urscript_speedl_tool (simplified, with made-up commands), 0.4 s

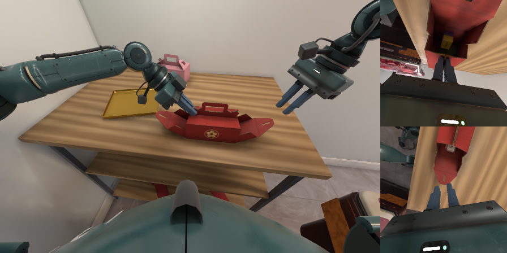R 269 243 312, -31 95 2, -34 -14 93, 18. L 8 283 343, 67 74 -8, 12 -1 99, 6. Base. Head -1 46. Camera 1177, 0 72 69, 100 0 0

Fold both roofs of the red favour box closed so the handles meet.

right: speedl(in_tool([-0.067, -0.031, 0.098, -0.04, 0.04, 0.73]), a=5)
right: rq_move(214)
left: speedl(in_tool([0.000, 0.000, 0.000, 0.00, 0.00, 0.00]), a=5)
left: rq_move(238)
set_base([0.000, 0.000, 0.000])
set_head([0.00, 0.00])
